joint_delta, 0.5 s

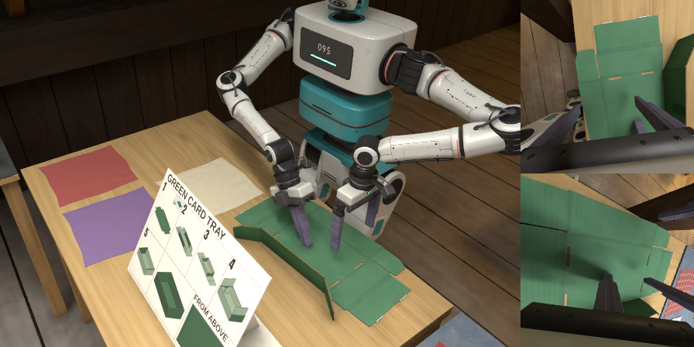R joints 67 -6 -96 74 -107 52 -101, 389 225 16, 1 49 -87, -4 87 49, 0. L joints 100 77 -124 133 -107 70 150, 305 310 59, 2 0 -100, 100 4 2, 128. Torso joints 391. Base. Camera 1053 871 920, -50 -64 -59, -79 62 0

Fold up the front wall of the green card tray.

R474481490465506486482501 L368554537562344467556500 T501 B500500500
